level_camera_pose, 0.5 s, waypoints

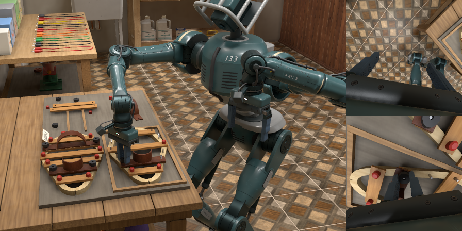R -172 794 1404, 0 100 -1, -74 1 68, 23. L 222 581 1200, 0 100 0, -69 0 72, 110. Base. Camera 855, 0 41 91, 100 0 0
R457698601500600499426501568023 L556645550500600500431500572110 B500500500

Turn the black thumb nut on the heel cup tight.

R457698601501600500488500599000
